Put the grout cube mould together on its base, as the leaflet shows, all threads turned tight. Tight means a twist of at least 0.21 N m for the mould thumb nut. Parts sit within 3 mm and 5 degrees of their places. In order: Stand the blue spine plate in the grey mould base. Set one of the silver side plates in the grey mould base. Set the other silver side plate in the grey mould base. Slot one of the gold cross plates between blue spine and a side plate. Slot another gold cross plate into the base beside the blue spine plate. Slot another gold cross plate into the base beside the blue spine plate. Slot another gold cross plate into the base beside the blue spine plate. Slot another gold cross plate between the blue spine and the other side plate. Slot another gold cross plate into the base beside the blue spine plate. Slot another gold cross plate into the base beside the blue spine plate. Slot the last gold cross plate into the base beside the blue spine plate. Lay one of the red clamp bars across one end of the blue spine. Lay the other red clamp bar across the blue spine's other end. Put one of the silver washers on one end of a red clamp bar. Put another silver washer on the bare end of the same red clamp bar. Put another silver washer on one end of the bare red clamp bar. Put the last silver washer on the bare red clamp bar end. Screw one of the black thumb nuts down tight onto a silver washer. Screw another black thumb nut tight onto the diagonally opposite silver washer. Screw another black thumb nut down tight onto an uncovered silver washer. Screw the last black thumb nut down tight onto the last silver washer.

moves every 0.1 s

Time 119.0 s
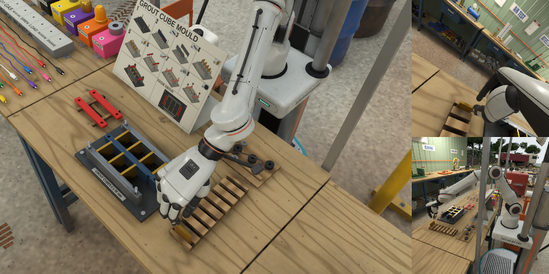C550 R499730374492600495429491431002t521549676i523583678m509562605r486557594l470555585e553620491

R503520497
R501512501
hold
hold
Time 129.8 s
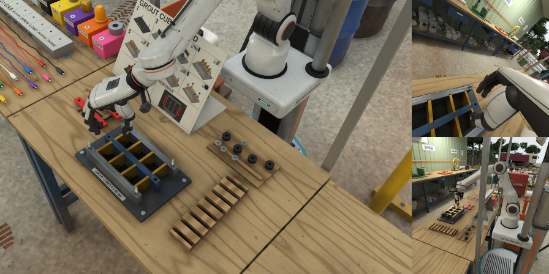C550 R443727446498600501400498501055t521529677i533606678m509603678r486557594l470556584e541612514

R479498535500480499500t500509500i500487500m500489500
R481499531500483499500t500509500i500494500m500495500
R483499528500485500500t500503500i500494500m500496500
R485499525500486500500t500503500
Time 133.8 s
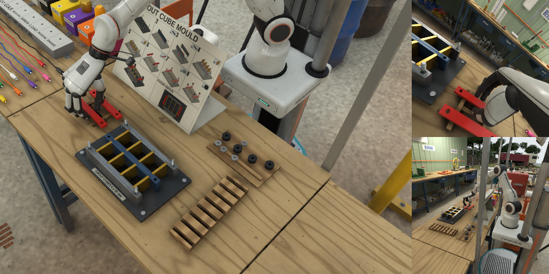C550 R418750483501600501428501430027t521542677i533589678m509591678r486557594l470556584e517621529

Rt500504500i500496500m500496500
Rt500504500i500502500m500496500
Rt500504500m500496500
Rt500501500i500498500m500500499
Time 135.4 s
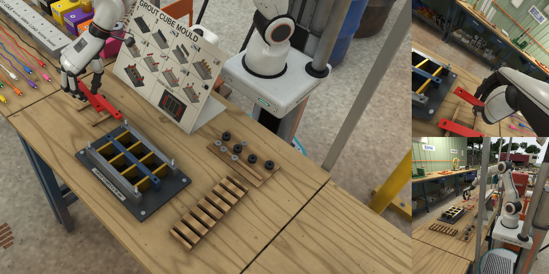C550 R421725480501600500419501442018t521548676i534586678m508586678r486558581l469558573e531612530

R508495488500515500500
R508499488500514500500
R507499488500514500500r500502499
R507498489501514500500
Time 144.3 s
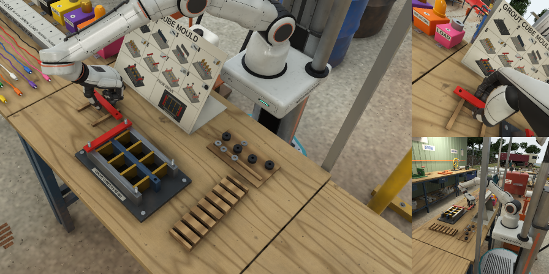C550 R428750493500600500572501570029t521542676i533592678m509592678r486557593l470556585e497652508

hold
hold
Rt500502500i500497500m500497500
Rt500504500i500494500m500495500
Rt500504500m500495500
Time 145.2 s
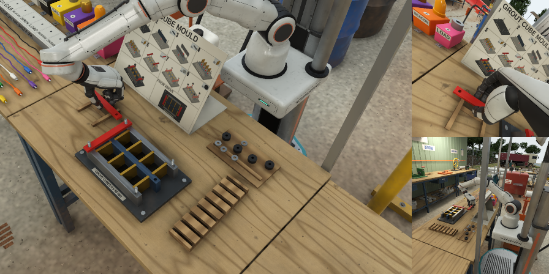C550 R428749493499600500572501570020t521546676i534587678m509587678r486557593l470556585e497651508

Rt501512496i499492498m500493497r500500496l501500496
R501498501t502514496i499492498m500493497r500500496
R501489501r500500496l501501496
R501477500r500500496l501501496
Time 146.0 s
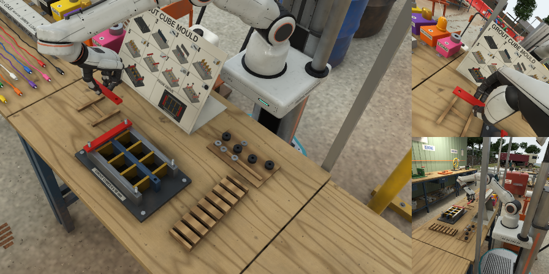C550 R431727488499600498564502577018t522547676i534585678m509585677r486558583l470558575e503643508

R529480452501475500500t501513496r499501497l500501497
R532492446502471500500
R533499443501469500500
R533499444500469500500r500502499l500501499
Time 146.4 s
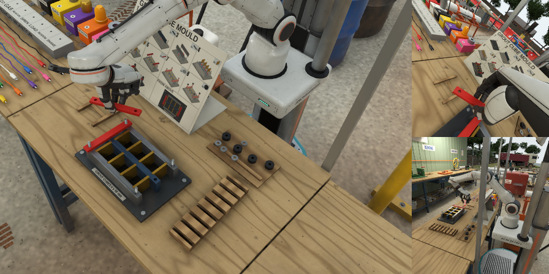C550 R446725465500600500524500597017t521547676i534585678m509585677r486558581l469559573e517634498

R533498444500469500500
R532498444500469500500
R533498443499469500500r500502499
R533498444499469500500
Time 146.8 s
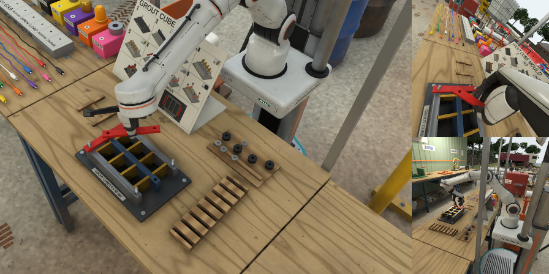C550 R461725440500600500477500597017t521547676i534585678m509585677r486561580l469560572e530631490

R532498446499470500500
R532498445499469500500
R530498448499471500500
R526499454498475500500
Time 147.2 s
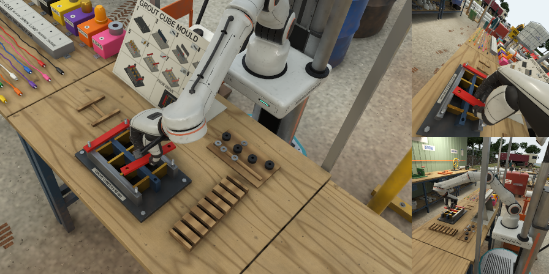C550 R475725417500600501437499577017t521547676i534585678m509585677r486561579l469560572e541630484

R517504469498483500500
R508507485498491500500
R501505496498497500500
hold
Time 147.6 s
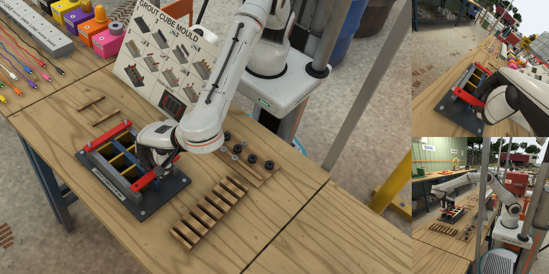C550 R479728410500600500427500568017t521547676i534585678m509585677r486561579l469560572e544630482

R499498502499500500500
hold
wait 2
R499498503
hold
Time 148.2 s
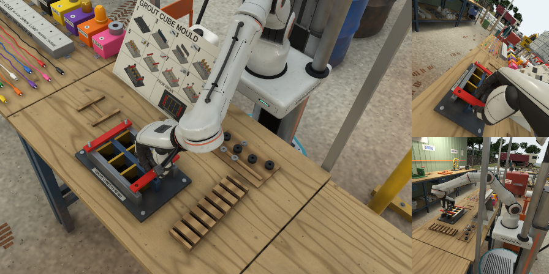C550 R479728410500600500427500568017t521547676i534585678m509585677r486561579l469560572e544630482

hold
hold
R500500502
R499502502498501500500
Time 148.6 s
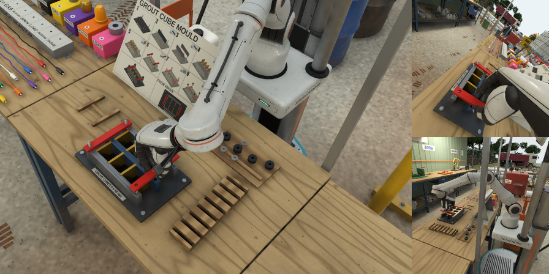C550 R479728411500600499427501569017t521547676i534585678m509585677r486561579l469560572e544630482

R499503502498502501500
R499503502
R501504502
R500504502
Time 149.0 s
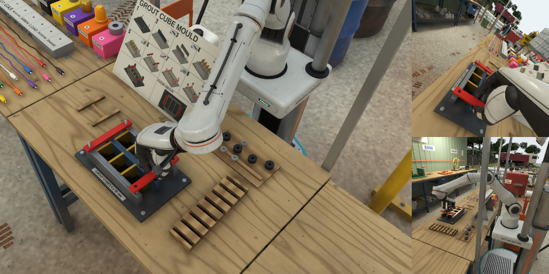C550 R479731411499600498428501570017t521547676i534585678m509585677r486561579l469560572e544630482

R500504502
R500504501
R500504501m500495498
R500503501
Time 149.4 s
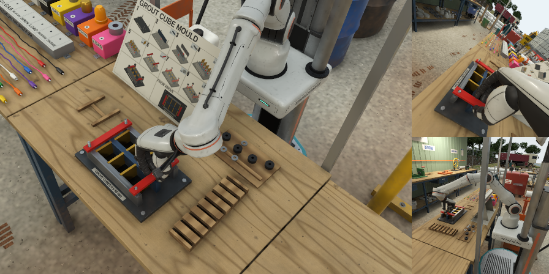C550 R478733411499600498428501570017t521547676i534585678m509586677r486561579l469560572e544631482

R500503502
R500504502
R500504502
R500505501
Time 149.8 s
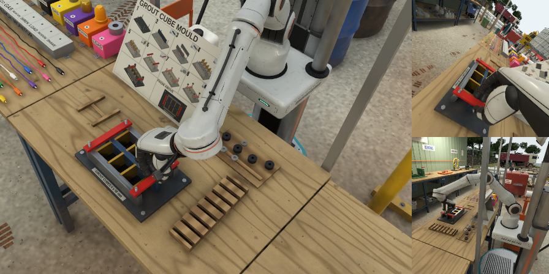C550 R479736411499600498428501570017t521547676i534585678m509586677r486561579l469560572e544631481

hold
hold
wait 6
Rt501507498i499497499m500497499
R500500502t501500500i500499500m500499500
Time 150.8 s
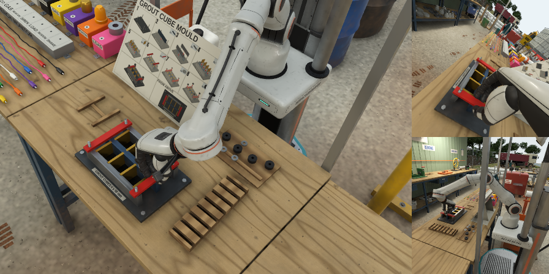C550 R479736411499600498428501570018t521546676i534585678m509586677r486561579l469560572e544632481

Rt500499500i500501500m500501500
R500498502t500499500i500502500m500502500
R500492501t500498500i500503500m500503500
R500484501t500498500i500503500m500503500
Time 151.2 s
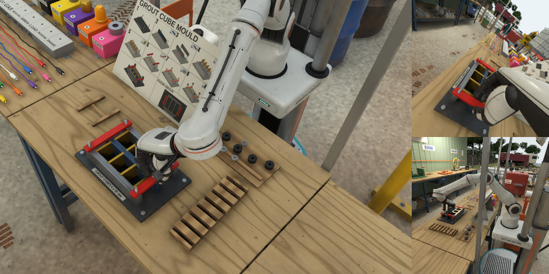C550 R478735411499600498428501570022t521544676i534587678m509587677r486561579l469560572e544631481

R500481501t500498500i500505500m500504500r500499502l500499502
R500484502t500498500r500495505l501497507
R500490502r500499507l500498505
Rm500501500r500499505l501498507
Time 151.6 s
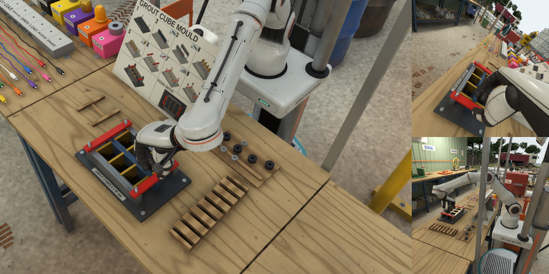C550 R479728411499600498428501570029t521542676i534592678m509591677r486558585l469557578e544629483

Rr500500503l501499506
Rr500500503l501498504
R500499501r500500503l501500502
Rr500500503l501500502
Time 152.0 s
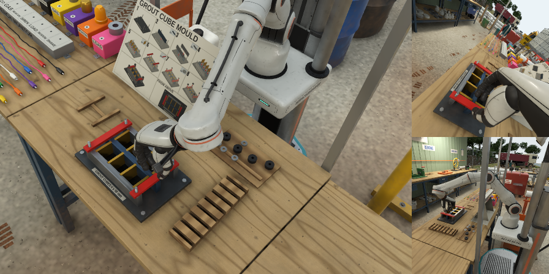C550 R478728411499600498428501570029t521542676i534592678m509592677r486558589l470555583e544629483

Rt500498501i500503501
Rt500486503i499517504m498491494
Rt500467503i496531503m498471466r500499501
Rt500458501i493545499m499470442r500499502
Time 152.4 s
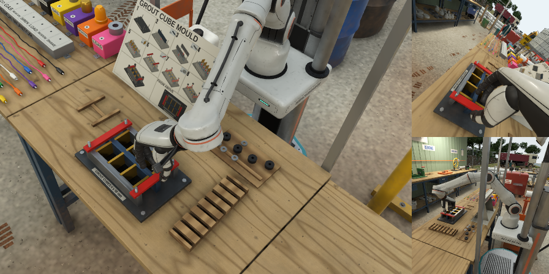C550 R479728411499600498428501570047t521526679i532610682m507577665r486558591l470556585e544629483

Rt500460496i491534496m501484447
Rt501475495i492522495m501500467r499500502
Rt500488497i495509497m501501486
Rm501501494r500500501
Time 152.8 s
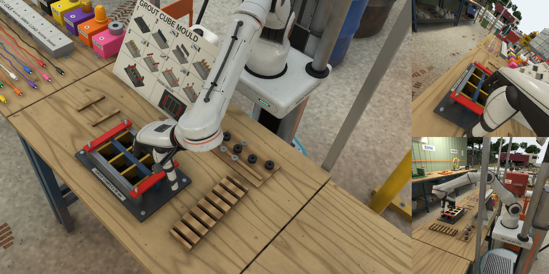C550 R479728411499600498428501570098t522486676i522648677m508562608r486557594l470556585e544629483

hold
R501499503500502500500t500510501i500495501m500500499
R505500505500504500500t500515502i500489502
R510501508500508500500t500515501i500489501
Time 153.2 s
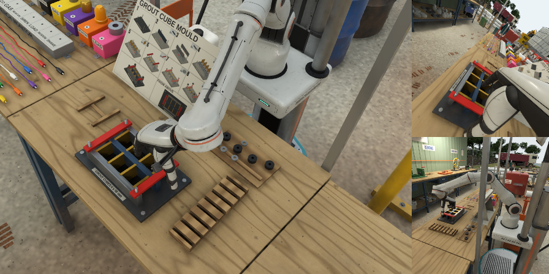C550 R479729412499600498431501572087t521494677i522642678m509562606r486557594l470556585e544629483

R514501511500512500500t500511500i500488500
R519502514500516500500t500510500i500488500
R523503517500519499500t500511500i500488500
R526504518501521499500t500511500i500487500
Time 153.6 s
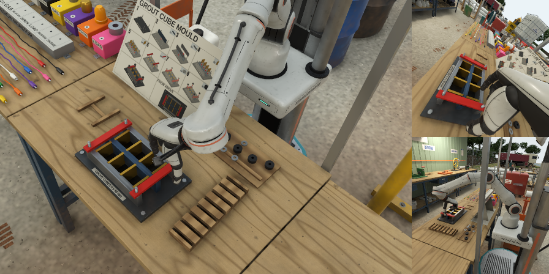C550 R487730417498600498449501586064t521509677i522626678m509562606r486557594l470556585e546629483

R527504519501522499500t500510500i500488500
R527504519501522499500t500508499i499488493
R526503520501522498500t500508494i500488486
R527503520501523498500t500509486i502488480
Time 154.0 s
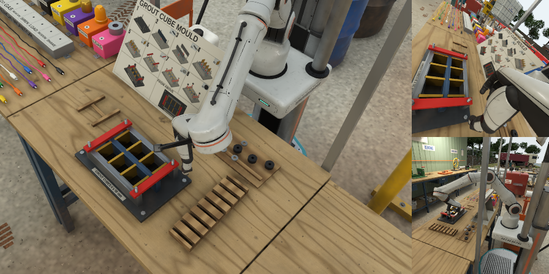C550 R499732426498600499480500598042t522521675i521607670m509562606r486557594l470556585e546628484

R527503520501523498500t500508484i502490486
R527504520501523498500t500503492i502490494
R527504520500523498500t501506491i500497499
R527503520500522499500t502510494i500496500
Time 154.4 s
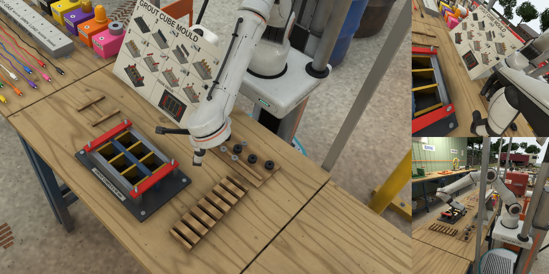C550 R510734435499600500515500599028t522530660i524595657m509562606r486557594l470556585e547625487

R526503520500522498500t500502499i500498499
R526503520500523498500t500504501i501492497m500500497r500501497l500500497
R526503520501523498500t500500498i500499500m500501500r499500500l500499500
R527506520500522498500t501501497m500500501r500500501l500500501
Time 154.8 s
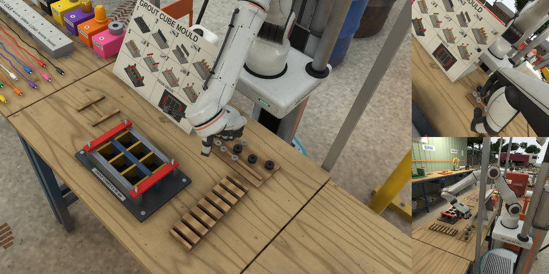C550 R522736443499600501548499588019t523536657i525591655m509562604r486557592l470555583e547620493

R525511519500521498500t501500498l500500501
R520516516500517498500t501502499i500499500
R512523510500510498500t501508497i501494497m500500497r500500497l501500498
R505523504499504499500t501503500i500501500m500501500r499500500l501500500
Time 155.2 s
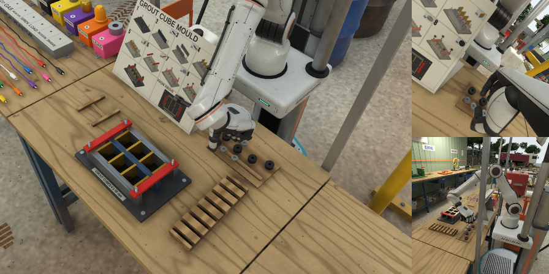C550 R530743450501600501568499573017t524539654i525591656m509561605r486557593l470555584e547619496

R501519502r500500501
R500510501i499503501m500500502l500500501
hold
hold
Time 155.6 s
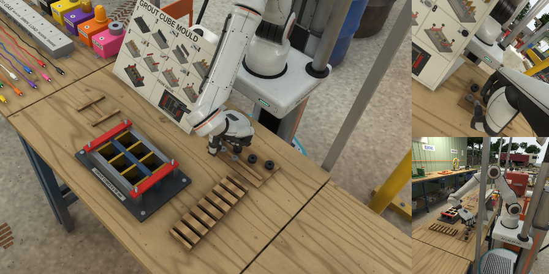C550 R530749450501600501569499573017t525540655i524593656m509562606r486557594l470555585e546620494

hold
hold
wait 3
R501505501501501500500
R501511501
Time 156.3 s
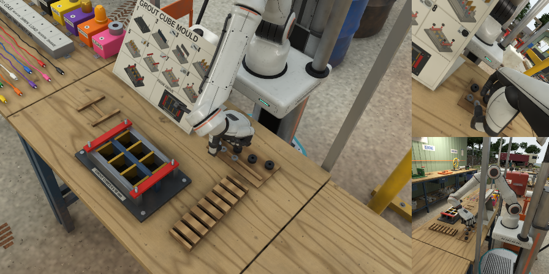C550 R531749450501600501569498572017t525540655i524593656m509562606r486557594l470555585e546621493

R500512501
R499508501
R500504501
R500501501
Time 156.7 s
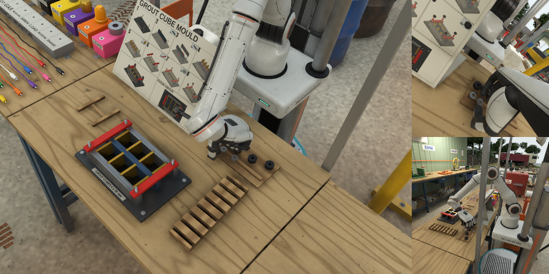C550 R530754450501600502569498572017t525540655i524593656m509562606r486557594l470555585e545623491

hold
hold
Rt500504500i500498500
Rt500507500i501495500
Rt500506500
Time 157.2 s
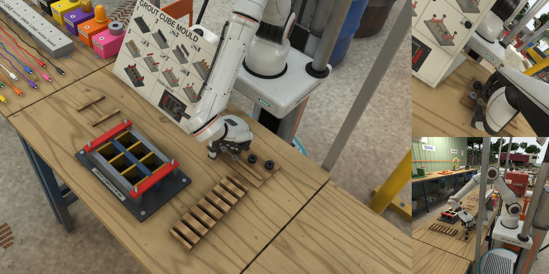C550 R530754450501600502569498572012t525543655i524591656m509562605r486557594l470555585e545623491

Rt500503500i501495500
Ri500495500
Rt500501500i500495500
Rt499502500i500495500
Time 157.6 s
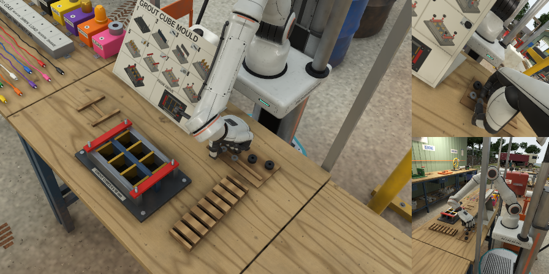C550 R530754450501600502569498572006t525546655i525586657m509562605r486557594l470555585e545623491

Rt500503500i501495500
Rt500500499i500499499
Rt501502498i501498498m500500498r500500497l500500498
R500499501i500497498m500499495r500500496l501500496
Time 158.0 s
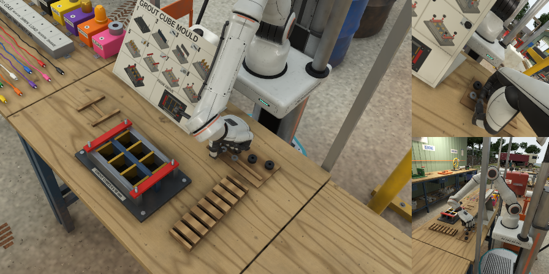C550 R530754450501600502569498572005t524547654i526584656m509562605r486557593l470555584e545622491

R500495501t500504499r500500496l501501496
R500488501m500500495r500500496l501501496
R500479501t500504499m500500495r500500496l501501496
R497472500i501496499r500500496
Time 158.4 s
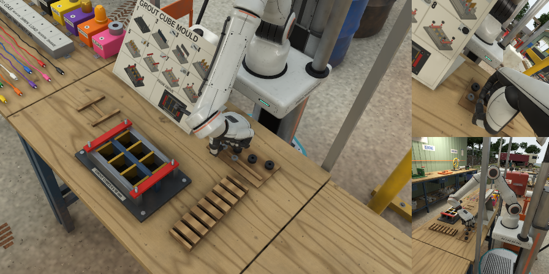C550 R530749450501600501569498572004t524547655i525583656m509561598r486557588l470557579e546621493

R484468491500502500500m500500496r499501496l500501497
R468471482500504500500m500501497l500501497
R457479475501505499500m500501497r499501498l500501498
R452485471501506500500m500502498r500502498
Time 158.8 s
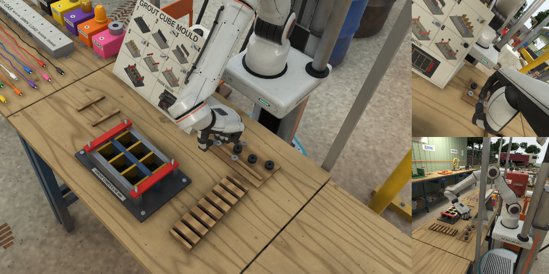C550 R521737444502600501572498570004t524547655i526583657m509562594r486558584l470558575e542623493

R449488469500506501500
R451489471499506501500
R455490473499506501500
R462493477499505501500
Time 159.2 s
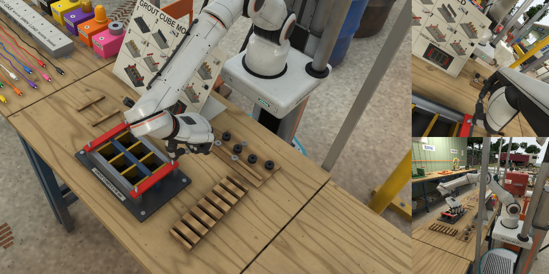C550 R499731428503600501579497562005t524547655i526583657m509563592r486559582l470558575e530637484

R474501485
R487508493499501501500
R494506498
R498502500
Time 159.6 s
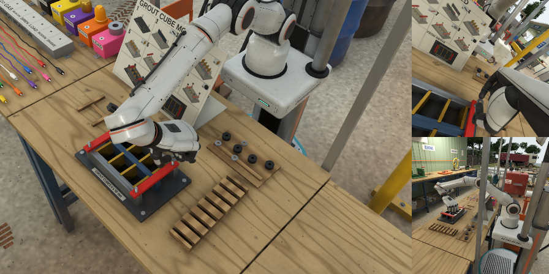C550 R491733423503600501580497559005t524547655i526583657m509563592r486559582l470558575e525645480

hold
hold
R500500501501500502500
R500501501501500503500
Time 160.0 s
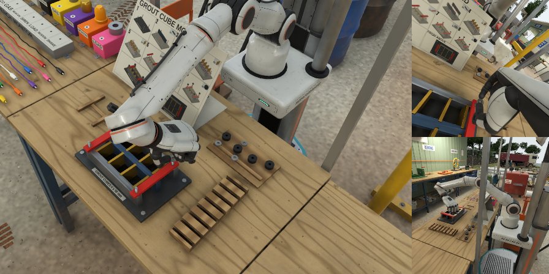C550 R491733423501600501580499560005t524547655i526583657m509563592r486559582l470558575e525645480

R500503501501500503500
R500504501501500502500
R500506501501500501500
R500508501
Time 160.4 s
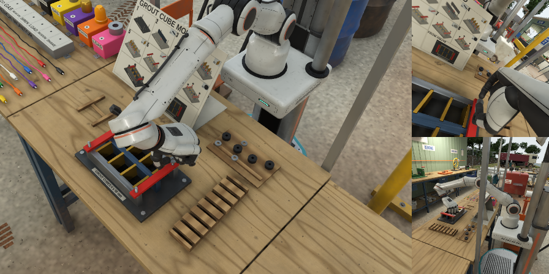C550 R491735423498600503580500559005t524547655i526583657m509563592r486559582l470558575e526645479

R500509501
R501509501
R501505501
R500501501
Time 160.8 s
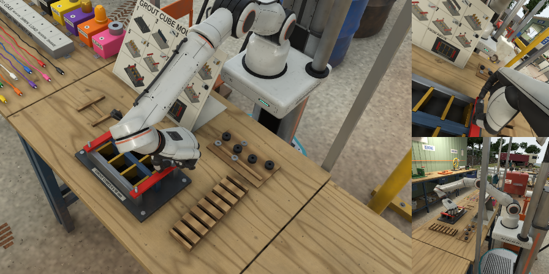C550 R491739423498600503580500559005t524547655i526583657m509563592r486559582l470558575e525646478

hold
hold
R500500501t501503499i500497499
Rt500501500i500499500
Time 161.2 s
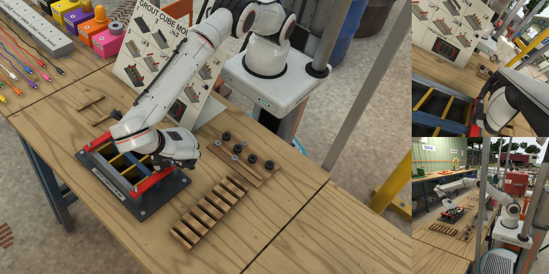C550 R491739423497600503580500559005t524547655i526583657m509563592r486559582l470558575e525646478

Rt500499500i500501500
R500498501t500499500i500502500
R501490502t500498500i500503500
R503480504500498500500t500497500i500503500
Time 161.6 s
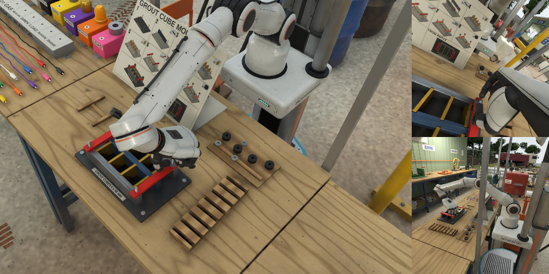C550 R491737423497600503580500560008t524546655i526585657m509563592r486559582l470558575e525646479

R514474513499490500500t500493500i499508500m500499505r500498504l500498503
R527475524499482499500i499508500m500499508r500498506l501497504
R537483533500476499500t500497500m500500508r500499506l501497504
R541493537501472499500i499502500m500500507r500501505l501498504
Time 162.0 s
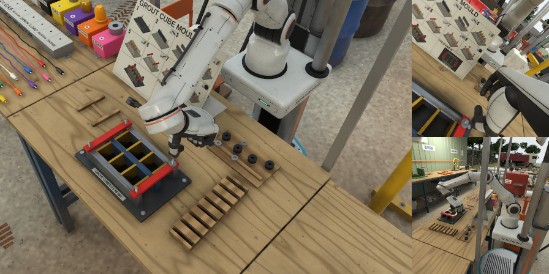C550 R503728434498600500559501581017t524540655i525593657m509562601r486557589l470555579e535630486

R544499539501470498500r500501505l500500502
R544500539502470498500m499499503r500500503l500500502
R543506539502471498500r499499502l500500502
R540514536502473498500m500500501r500499502l501500502
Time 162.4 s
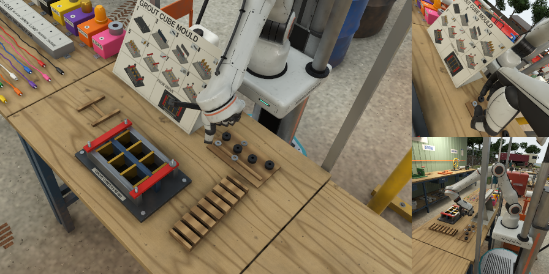C550 R521731451499600499519501598016t524540655i524594657m509561605r486557593l470554583e551615499

R528530525502481499500l501501502
R513544512502492499500r500500501
R502541503l500501501
R500527501501500499500
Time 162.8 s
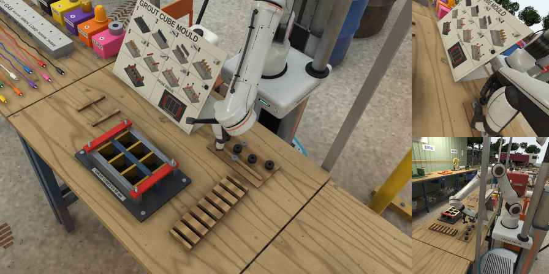C550 R526747455500600502506498600017t524540655i524594657m509562605r486557594l470555584e554616497

R500512501
hold
R500499502
hold
